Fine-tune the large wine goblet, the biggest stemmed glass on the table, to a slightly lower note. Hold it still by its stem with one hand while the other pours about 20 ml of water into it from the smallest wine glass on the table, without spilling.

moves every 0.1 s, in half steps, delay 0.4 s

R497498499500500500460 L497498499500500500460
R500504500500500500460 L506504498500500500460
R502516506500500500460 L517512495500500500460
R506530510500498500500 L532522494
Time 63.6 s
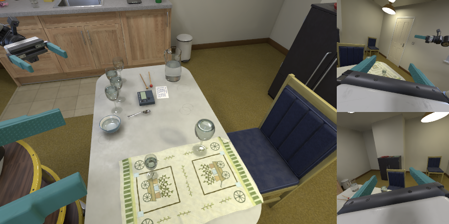C546 R473544278583507555556487418110e335504240 L401578384584507446446497416110e330507364

R510542515500498500479 L547532494500498500466
R513558521501496502500 L562542494501496502500
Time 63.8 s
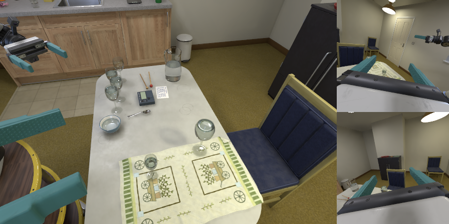C546 R473544278583507555556487418110e335504240 L401579384584507446446497416110e330508365

R516572528501494502500 L574552491
R518580529499494503500 L582556490503496501500
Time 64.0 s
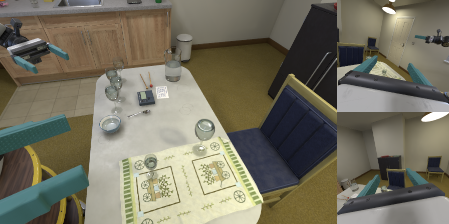C546 R474547279583507556556487418070e338504240 L405581383584507446446497416081e331508367

R517584532499494503500 L585558491503496501500
R513586532499494503500 L584558490503494503500
